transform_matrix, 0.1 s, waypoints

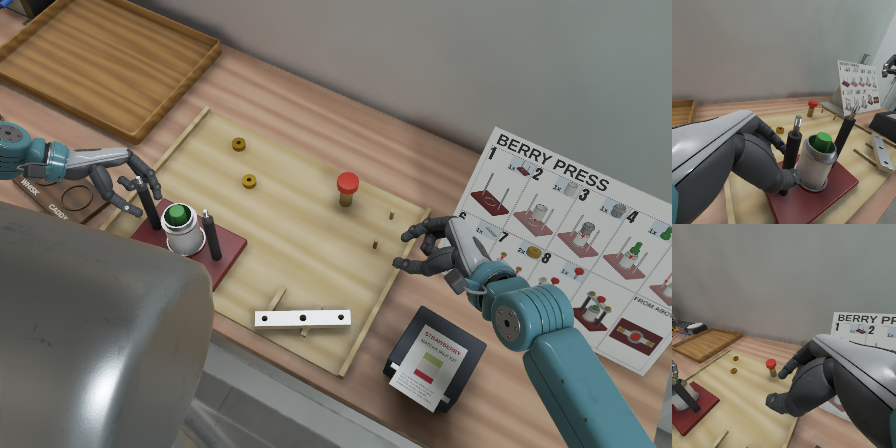R 468 -101 225, -15 73 -67, 98 19 0, 15, tips 15 25 125, 15 68 126, 7 44 74. L 392 331 103, -10 -75 -66, -99 15 -3, 16, tips 15 -26 124, 15 -68 126, 7 -45 69. Camera 50 -179 960, 47 21 -86, 49 -87 5
right matrix: -0.130 0.981 -0.145 0.468 0.653 0.195 0.732 -0.101 0.746 0.000 -0.665 0.225; gripper: 0.015; thumb: 0.015 0.025 0.125; index: 0.015 0.068 0.126; middle: 0.007 0.044 0.074
left matrix: -0.125 -0.988 -0.096 0.392 -0.645 0.154 -0.748 0.331 0.754 -0.031 -0.656 0.103; gripper: 0.016; thumb: 0.015 -0.026 0.124; index: 0.015 -0.068 0.126; middle: 0.007 -0.045 0.069

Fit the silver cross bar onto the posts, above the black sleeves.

right matrix: -0.122 0.983 -0.137 0.468 0.653 0.184 0.735 -0.101 0.747 0.001 -0.664 0.225; gripper: 0.016; thumb: 0.015 0.026 0.125; middle: 0.006 0.044 0.074
left matrix: -0.114 -0.988 -0.103 0.392 -0.645 0.152 -0.749 0.331 0.756 -0.019 -0.654 0.102; thumb: 0.015 -0.025 0.124; middle: 0.006 -0.045 0.073
